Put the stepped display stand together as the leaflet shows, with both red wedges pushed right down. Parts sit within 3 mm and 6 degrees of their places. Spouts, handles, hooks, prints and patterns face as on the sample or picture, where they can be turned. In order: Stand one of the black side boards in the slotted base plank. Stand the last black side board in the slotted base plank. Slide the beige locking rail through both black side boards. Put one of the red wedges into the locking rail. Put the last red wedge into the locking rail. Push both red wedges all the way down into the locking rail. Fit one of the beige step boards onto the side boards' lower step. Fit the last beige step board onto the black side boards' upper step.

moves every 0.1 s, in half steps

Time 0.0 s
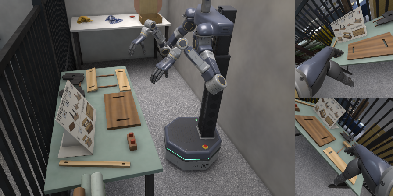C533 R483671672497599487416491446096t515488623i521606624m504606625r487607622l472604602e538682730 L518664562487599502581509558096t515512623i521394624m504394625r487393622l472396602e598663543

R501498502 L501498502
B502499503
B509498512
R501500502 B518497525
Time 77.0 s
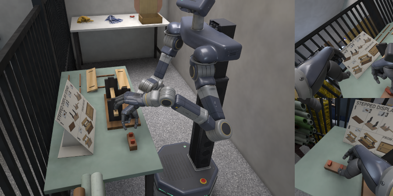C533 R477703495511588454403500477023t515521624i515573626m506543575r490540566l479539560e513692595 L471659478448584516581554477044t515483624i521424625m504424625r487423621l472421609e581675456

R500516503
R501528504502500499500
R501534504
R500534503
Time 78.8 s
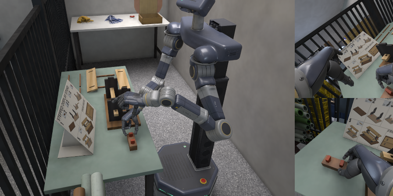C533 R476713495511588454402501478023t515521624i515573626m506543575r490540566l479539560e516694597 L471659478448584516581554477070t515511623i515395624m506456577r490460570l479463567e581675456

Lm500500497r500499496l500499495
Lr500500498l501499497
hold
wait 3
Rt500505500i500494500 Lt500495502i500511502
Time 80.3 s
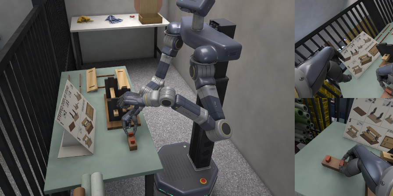C533 R476713495511588454402501478007t515531623i516561625m506544571r490540563l479539557e516694597 L471659478448584516581554477036t515492624i515425625m506456574r491460566l479461559e581675456

Rt504534485i505467483m500500497r500500497l501501497 Lt500489500
Rt504531487i505469485m500500497 Lt500499500i500501500
Rt504528489i505472487m500500497r500500497l501501498 Lt501489499i501514498m500500498r499500499l500500499
Rt504525491i504475490m500500497r500500497l500500498 Lt500497500i500501500m501500500r499500500l500500501
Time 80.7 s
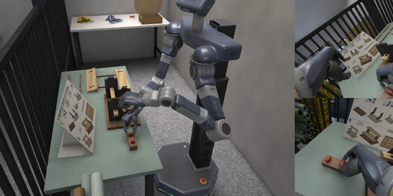C533 R476713495511588454402501478007t514531624i516561625m506544568r490540560l479540554e516694597 L471659478448584516581554477023t516482624i516432625m506457573r490460565l479461559e581675456

Rt504521493i503479492m500500497l500500498 Lt500495500i499498500l500500501
R501496502t503519494i503481493m500500497r500501497l500500498 Lm500500501r500500501
R501490502t503516495i503484494m500500497l500501498 L503506503502498496500
R500480503t502515496i502485495 L505518503506496492500
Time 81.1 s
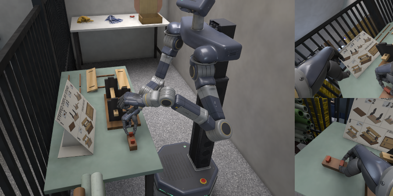C533 R476713495511588454402501478008t515530624i515561625m507544565r491541557l479540552e516694597 L471660478449585516582553478024t515480624i515427625m506457574r490460566l479461560e581675456

R501466504t502514496i502486495m500501498r499501499e482492495 L507532505511494488500
R501452507t502517495i503485495l500501499 L508544503514490483500
R502440517t502518494i503484494r499502499 L511554504516486478500e509508511
R504434531t502519494i503483494 L514560504519486476500e511508512
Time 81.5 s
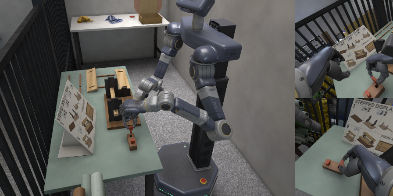C533 R476701498511588454402501478008t515530624i516561625m507545563r490542556l478542551e513693596 L473671478460589523590543491024t515480624i515427625m506457574r490460566l479461560e583677459

R507430550i502482493 L514562504519486476500
R506428564t503520493i503481493 L513562502519486476500
R505428573 L513562502517486474500
R508426576t502521493 L513562502517486474500
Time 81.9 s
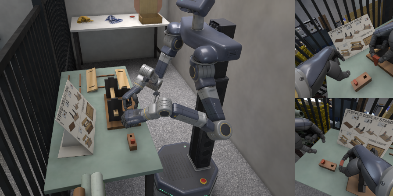C533 R477686512511588454402501479008t516530624i517561625m507545563r490543556l478542551e512693598 L477685479474591532597525505024t515480624i515427625m506457574r490460566l479461560e584681463

R508426578 L513562502519486476500
R506428577i502480492 L514560504519486476500e504506510
R505432578 L511556504517488477500
R499440584 L510550502514490480500
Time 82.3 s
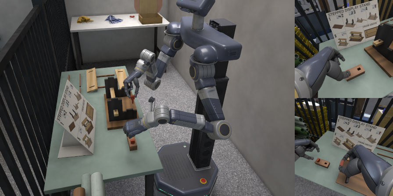C533 R478671528511588454402501478008t515530624i515561625m507545563r490543556l478542551e509691599 L479698480487589543598506517024t515480624i515427625m506457574r490460566l479461560e585683466

R490456589501502502500t503520493i503481493 L508536503509492486500
R482472592 L505520503506494492500
R475486596 L504508502
R468496600
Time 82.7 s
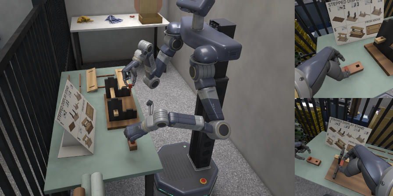C533 R474665548510588454402500479008t516530624i515562625m507545563r490543556l478542551e507691604 L480703480490588547598500521024t515480624i515427625m506457574r490460566l479461560e585684467

R466500601
R466500601
R468500600
R468498600e496498538
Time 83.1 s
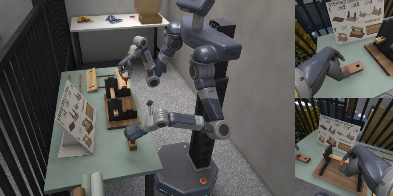C533 R466666570510588454402500479008t516531624i515562625m507545563r490543556l478542551e509693612 L480703480490588546598500521024t515480624i515427625m506457574r490460566l479461560e585684467

R465498600t501519494e492496549
R466500601502502499500e493492556
R468500600e496490556
R466500598e496490556
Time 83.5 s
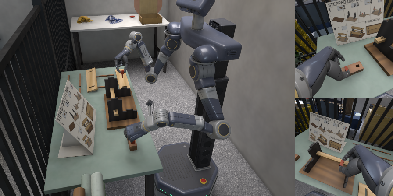C533 R458666592510588455402501480008t515530624i515561625m507545563r490543556l478542551e508692624 L480703480490588546598500521024t515480624i515427625m506457574r490460566l479461560e585684467

R465502594501500502500t502519494i503482494e501488562
R463508585e510488566
R456522565501502502500e516492555
R448536540t502517495i503483494e517498528
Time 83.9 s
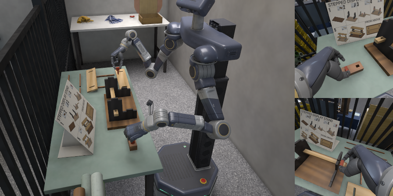C533 R449669608509589455402500480008t515531624i515562626m507545562r490543556l478542551e510689637 L480703480490588546598500521024t515480624i515427625m506457574r490460566l479461560e585684467

R444552512t502516495i503484494e514506501
R447562491t502515495
R460560482i502485495
R474550480
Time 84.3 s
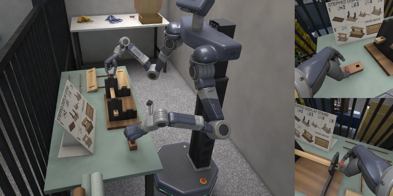C533 R439680607510589455402501480008t516530624i516562625m507545562r490543556l478542551e513691635 L480703480490588546598500521024t515480624i515427625m506457574r490460566l479461560e585684467

R490536482t502518494i503482493
R501520489t502519494i504481493
R503508495
Rt502520493i503480492
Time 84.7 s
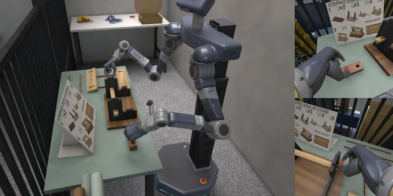C533 R438686604509589455402500480008t515531624i518562625m507545562r490543556l478542551e515693633 L480703480490588546598500521024t515480624i515427625m506457574r490460566l479461560e585684467

hold
hold
Rt503521493
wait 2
L502498499
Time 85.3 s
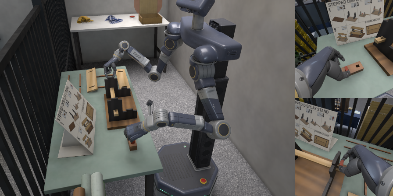C533 R438686604509589455402500481008t515531624i517562625m507545562r490543556l478542551e515693633 L480703480490588546598500521024t515480624i515427625m506457574r490460566l479461560e585684467

hold
hold
Rt503520493 L501502502
Ri501481493 L501508502
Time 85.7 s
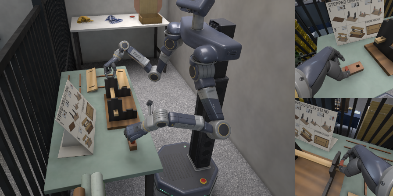C533 R438686604509589455402500481008t515531624i517562625m507545562r490543556l478542551e515693633 L480703480490588546598500521024t515480624i515427625m506457574r490460566l479461560e585684467

L501514502499500498500
L501526502
Rt503519494 L500534503500502500500
L501534502
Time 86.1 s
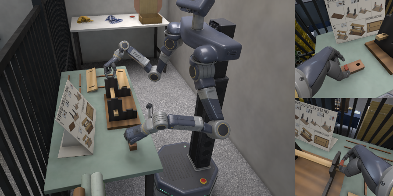C533 R438686604509589455402500481008t516531624i515562625m507545562r490543556l478542551e515693633 L480707480491588546598500521024t515480624i515427625m506457574r490460566l479461560e585685470

L501530502
Rt502518494i503482493 L500520500
L501510502
Ri503483494 L503504500
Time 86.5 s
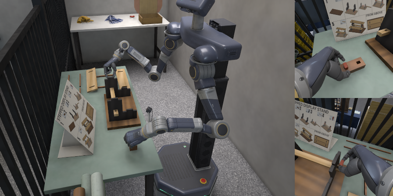C533 R438686604509589455402500481008t517531624i515562625m507545562r490543556l478542551e515693633 L480713480491588546598500520024t515480624i515427625m506457574r490460566l479461560e585687472

Ri503482494
Rt501519493i503481493
hold
Rt501519494 Lt500495500i500504500
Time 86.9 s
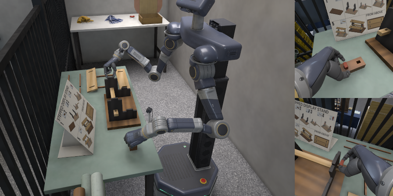C533 R438686604509589455402500481008t516531624i515562625m507545562r490543556l478542551e515693633 L480713480491588546598500520024t515480624i515427625m506457574r490460566l479461560e585687472

Lt500487500i501512500
hold
Lt500490498i501510498m500500499r500500499l500500499
Lt500499499i500502499m500500501r500499500
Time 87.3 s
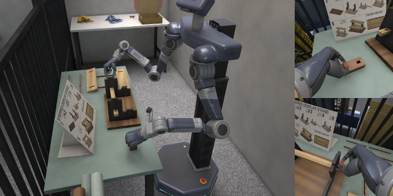C533 R438686604509589455402500481008t516531624i515562625m507545562r490543556l478542551e515693633 L480713480491588546598500520009t515470625i516436625m506457574r490460566l479461560e585687472

Lt501487496i502514496m500500498r500499498l500500498
Rt501517494i503482493 Lt503474490i504525490m500500497r500500497l501500497
Ri503483494 Lt505461481i507537480r500500497
R501498502 L501498502m500500497r500500497l501499497
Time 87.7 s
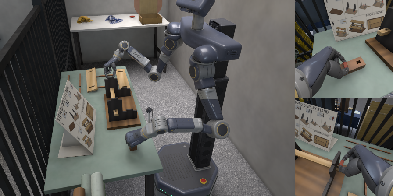C533 R438686604509589455402500481008t516531624i515562625m507545562r490543556l478542551e515693633 L480713480491588546598500520006t515468623i517438625m506456571r490460563l479461557e585687472

R501492504t501519494i503482493 L501490502t505464483i506535481m500500497r500500497e499494490
R499488508498502501500t501520493i503480492 L501480502t505467485i506533483m500500497l500500498e498490486
R501486510 L501468502t504470487i505530486m500500497r500500497l500500498e494490481
R501490507 L500456506t504474489i505526488m500500497l500500498e490488477
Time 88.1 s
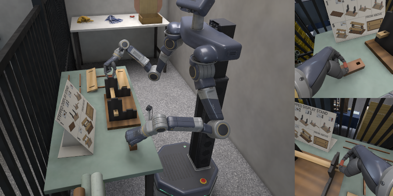C533 R437684606508589455402499481008t516531624i515562625m507545562r490543556l478542551e514692634 L480709480491588546598500520006t515468624i516438625m506456568r490460560l479460554e585685470

R501500502t502521493i504479492 L492448518t504477491i504524490m500500497r500499497l500499498
R503508495 L482446534t503479493i503522492m500500497l500499498
R503512492501500502500 L470450553t503480493i504520492m500500497r500499498l500499498
R503512495 L460454570i503520493m500499498r500499498
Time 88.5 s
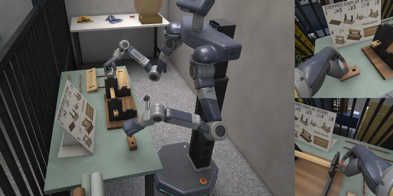C533 R438685605508589455402499481008t516531624i517562625m507545562r490543556l478542551e515693633 L476698487491588546598500520007t515469624i515438625m506456564r490459557l478459552e579683464

R503506497 L455458579500502500500t502482494i503518493l500499499
Rt501520493i502480492 L455458585t502481494i503519493m500499499r499499499e417480475
L453458586498500501500r499498499e408476477
L452460585498500501500t502479493i504520492e403474486
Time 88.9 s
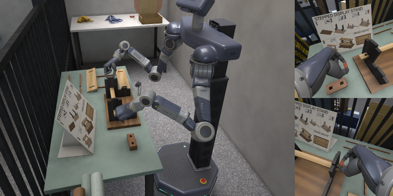C533 R438686604508589455402499481008t515531624i515562625m507545562r490543556l478542551e516693632 L465689505492589545598499519008t515469624i516438625m507455563r490458556l478458551e561679458

L453464583e402476498
L459470578i503521492e410476507
L470486566t503478492e432486514
L478500551e455494515
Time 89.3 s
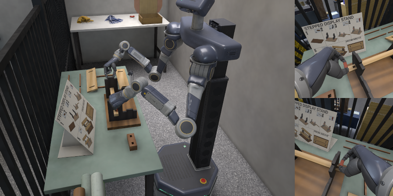C533 R438686605508589455402499481008t515531624i515562625m507545562r490543556l478542551e516693632 L457683520492589545598499519007t515469624i517438625m507455562r489457556l478458551e542674459

L488510532
L496512517
L501510507
hold
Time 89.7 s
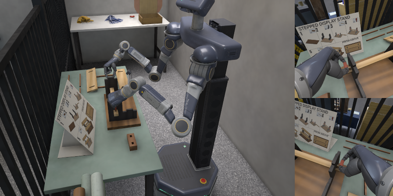C533 R438686605508589455402499481008t515531624i515562625m507545562r490543556l478542551e516693632 L454686526492589545598500519007t515469624i516438625m507455562r489457556l478458551e539675461

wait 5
R502500499
hold
hold
R503498500
hold
R503498497 L501500502
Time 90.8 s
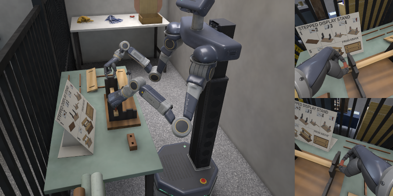C533 R438686604508589455402499481008t515531624i515562625m507545562r490543556l478542551e516693632 L454686526492589545598500519007t515469624i516438625m507455562r489457556l478458551e539675461

R503500495 L501500504
R505502490497500500500 L501502510
R505504488 L501504513
R505506488 L501506513
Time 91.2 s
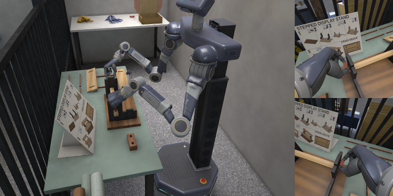C533 R438687602508588454402499481008t515531624i515562625m507545562r490543556l478542551e517694631 L454687528492589545598500519007t515469624i516438625m507455562r489457556l478458551e538675462

R505508490 L501508510
R503510495 L500510506
R503512497 L500510503
R503512497 L503510503
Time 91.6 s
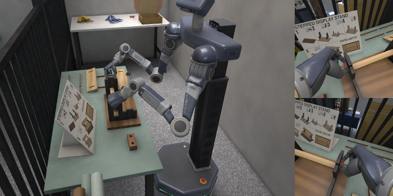C533 R439689601508588454402499482008t515531624i515562625m507545562r490543556l478542551e519695630 L453689529491589545598500519007t515469624i516438625m507455562r489457556l478458551e538676463

R502512499 L504512502
R503514500 L503514500
R503518497 L501516502500500500500
R502518499t502521492 L501518502
